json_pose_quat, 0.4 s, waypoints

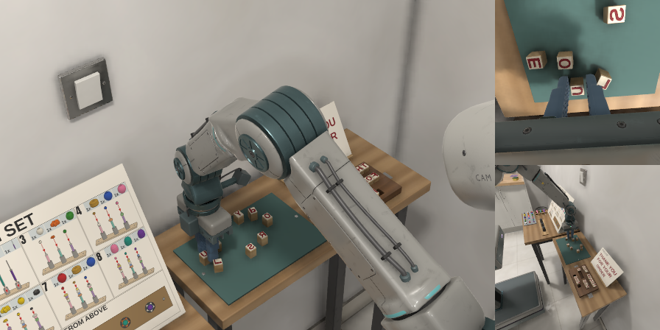R 632 -12 28, -1 0 -100, -100 2 1, 21. Base. Camera -171 533 1056, 59 -48 -64, -65 -76 -3
{"arm": {"position": [0.632, -0.012, 0.028], "rotation": [0.003, 0.700, -0.714, -0.002], "gripper": 0.021}, "base": [0.000, 0.000, 0.000]}

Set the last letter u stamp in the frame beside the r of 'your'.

{"arm": {"position": [0.633, -0.012, 0.025]}}
